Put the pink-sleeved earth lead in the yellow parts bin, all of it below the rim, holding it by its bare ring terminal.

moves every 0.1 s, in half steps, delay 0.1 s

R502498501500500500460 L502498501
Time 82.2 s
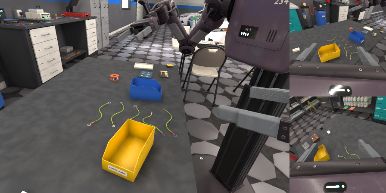C529 R483530415440540430433523571110e566548505 L540533311438525574577501564110e655525287

R508506494502496501460
R518518485504488501460
R528530474508480503500 L503500503
R536540464511474504500
R542548458512470502500
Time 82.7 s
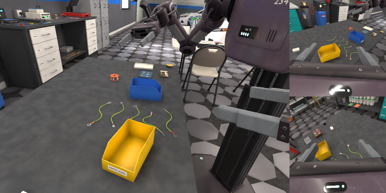C529 R489536409449543425423517562110e567548505 L540533311438525574577500564110e655525287

R543552456512468502500
R543554456514466503500
R545554457514466503460
R545554457513466505460
R545554457513466505460
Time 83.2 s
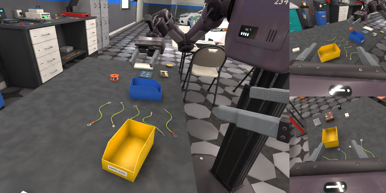C529 R500552396473552419407508536057e561546506 L540533311438525574577500564110e655525287

R542556458514468503467e459498483
R542558460514468503500e457504476
R542558460514466503500e456506469
R540560459513466505500
R539562461513466505500
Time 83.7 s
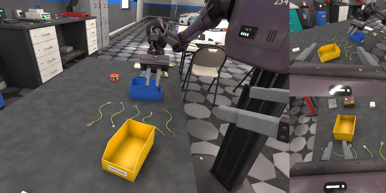C529 R512569384497562422400502505024e550546499 L540533311438525574577501564110e655525287

R539564463514466503500
R536568464514468503500
R534574465514468503500
R530574468513470505500
R525570473511474504500e469504455
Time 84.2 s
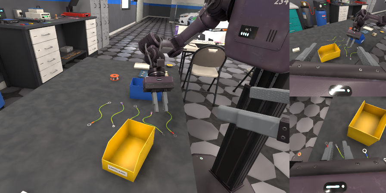C529 R521589373518572433403500474024e541551485 L540533311438525574577500564110e655525287

R519560481508482503500
R510544491504490501500
R505526498
R502510501500498500500
hold
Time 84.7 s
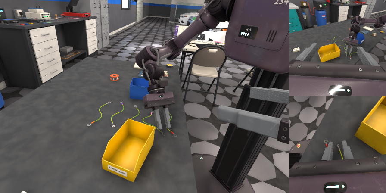C529 R524600370523575438406500465024e539552480 L540533311438525574577501564110e655525287

hold
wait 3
R501496504
hold
hold
hold
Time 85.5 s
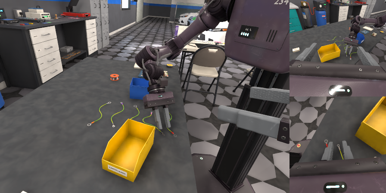C529 R524599370523575438406500465024e539551480 L540533311438525574577500564110e655525287

R501502503
R499506502
R499510502
R500510500500502500500
R500510500
R499510502
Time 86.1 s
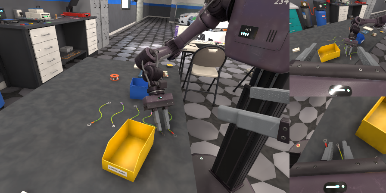C529 R523602370523575438406500465024e539552480 L540533311438525574577500564110e655525287

R499508502
R499508502
R501508503
R502508501
R502508501
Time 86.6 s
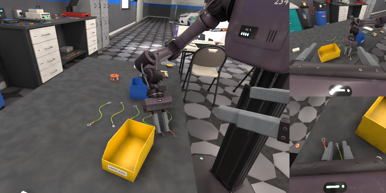C529 R523604370523575438406500465024e540552480 L540533311438525574577500564110e655525287

R501508503
R501512503
R501498503
hold
hold
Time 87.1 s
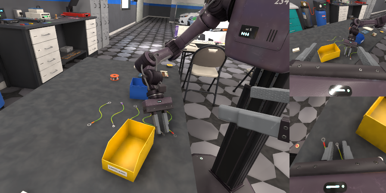C529 R523604370523575438406500465024e540552480 L540533311438525574577501564110e655525287

hold
hold
hold
R501500503500500500476
hold
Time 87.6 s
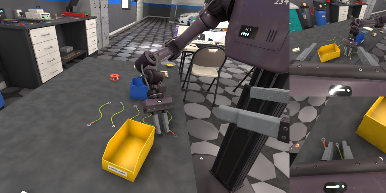C529 R523605370523575438406500465024e540552480 L540533311438525574577500564110e655525287

hold
hold
hold
hold
hold
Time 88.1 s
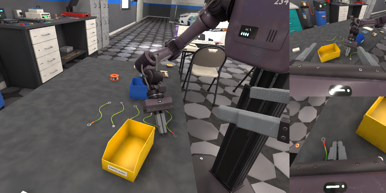C529 R523605370523575438406500465003e540552480 L540533311438525574577500564110e655525287

hold
R501480503
R501460503
R499438502500502500500
R499420502498506499500
R499404502498514499500e474470514
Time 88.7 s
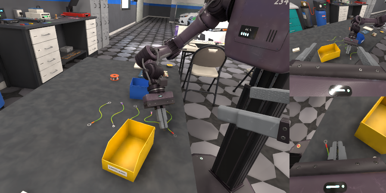C529 R523594370522575437406500467003e537550481 L540533311438525575577500564110e655525287

R499396502498522499500e473466516
R497392501497526501500e471462515
R498394499496528501500e466456511
R497394497496530499500e456444506
R492394493496532499500e446430496
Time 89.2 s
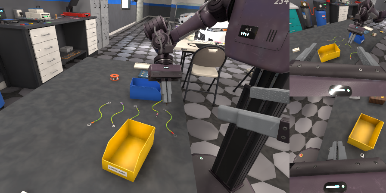C529 R522566370507573432401499489003e528537485 L540533311438525575577501564110e655525287

R479400480496532499500e442426477
R466414465496532499500e443430457
R450444444498532499500e447442441
R434474428496532501500e462466423
R428492422496532501500
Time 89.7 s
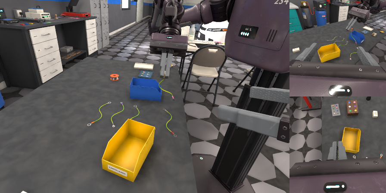C529 R512544359486571432402500520003e514521472 L540533311438525574577500564110e655525287

R431502425497530501500
R439506434497524501500
R449508446497518501500
R461506461497514501500
R473504474497508501500
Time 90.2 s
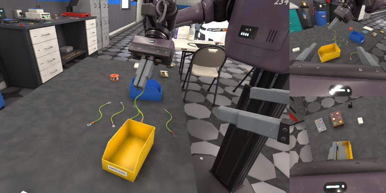C529 R494545339469570435410500543003e511521455 L540533311438525574577500564110e655525287

R487502489497504501500
hold
R501500503500500500500
hold
hold
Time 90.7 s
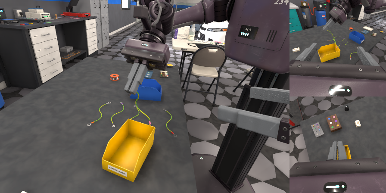C529 R492546337468569436411500545003e511521453 L540533311438525574577501564110e655525287

hold
hold
hold
hold
hold
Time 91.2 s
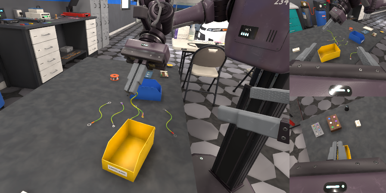C529 R492546337468569436410500545003e511521453 L540533311438525574577500564110e655525287

hold
hold
hold
hold
hold
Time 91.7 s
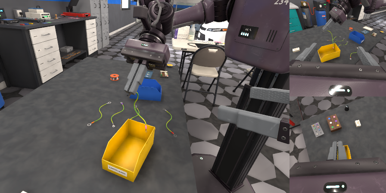C529 R492546337468569436410500545003e511521453 L540533311438525574577500564110e655525287

hold
R500518511
R498540516
R496560518
R497572516
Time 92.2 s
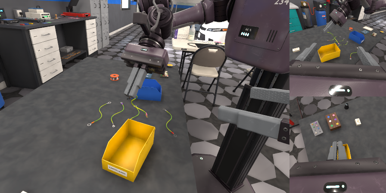C529 R492552339468570436410500544003e512525457 L540533311438525574577500564110e655525287

R497576509503500499500
R494576500505500498500
R489568488508500494500
R486558480513500494500
R484554479515500493500
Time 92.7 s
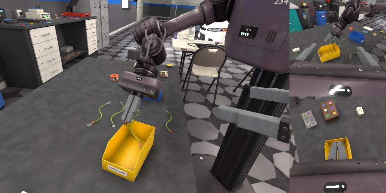C529 R489574337471575441410500544003e515530454 L540533311438525574577500564110e655525287

R481550481515500493500
R483550483515500493500
R488552487515502493500
R494554492513502494500
R499554497510500495500
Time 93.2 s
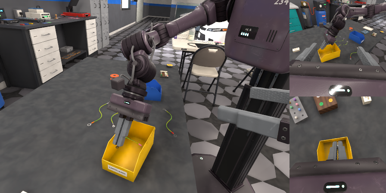C529 R485588332476584452411500545003e516529440 L540533311438525574577500564110e655525287

R499548502507500498500
R501540504503500499500
R501530504
R501520503
R502510501
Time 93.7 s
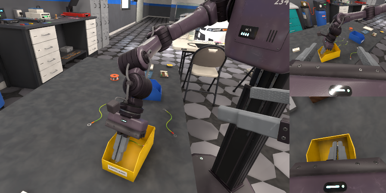C529 R485600332478587455411500545003e518532437 L540533311438525574577500564110e655525287

R501502503
hold
hold
hold
R501498503
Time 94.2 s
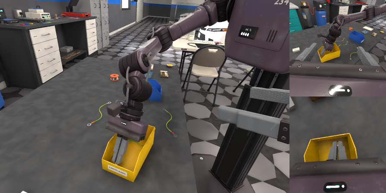C529 R485601332478587455411500545003e518532437 L540533311438525574577500564110e655525287

hold
hold
hold
hold
hold
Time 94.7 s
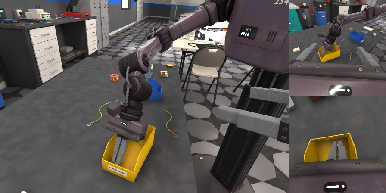C529 R485601332478587455411500545003e518532437 L540533311438525575577500564110e655525287

hold
R501498503500500500511
hold
hold
hold
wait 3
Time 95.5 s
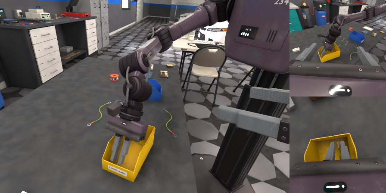C529 R485601332478587455411500545014e518532437 L540533311438525574577500564110e655525287

hold
R501480503
R501458504499500502500
R504436508494500504500
R507422511490500505500
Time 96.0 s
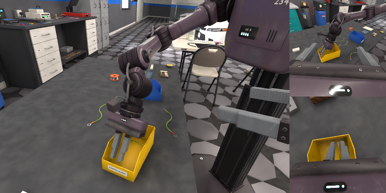C529 R485595332477586455411500545014e516530440 L540533311438525575577500564110e655525287

R507416517487500506500e491494537
R511416523485500507500
R517422531487500506500
R519426536490500505500
R519442536492500504500
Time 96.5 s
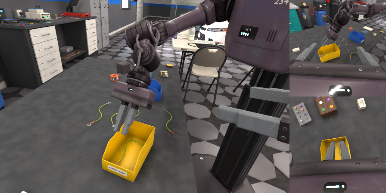C529 R488572338472578445411500545014e514528453 L540533311438525575577500564110e655525287

R516462533
R510480520
hold
hold
hold
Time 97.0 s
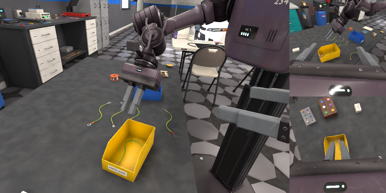C529 R491565343471577443411500545014e513527457 L540533311438525575577500564110e655525287

hold
hold
hold
hold
hold
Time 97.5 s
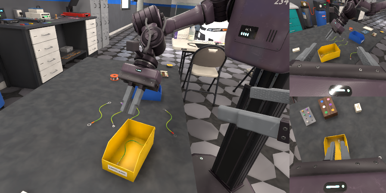C529 R491565343471577443411500545014e513527457 L540533311438525574577501564110e655525287

hold
hold
hold
hold
hold
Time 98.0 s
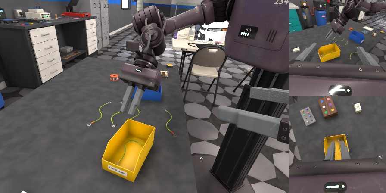C529 R490565343471577443411500545014e513527457 L540533311438525574577500564110e655525287

done
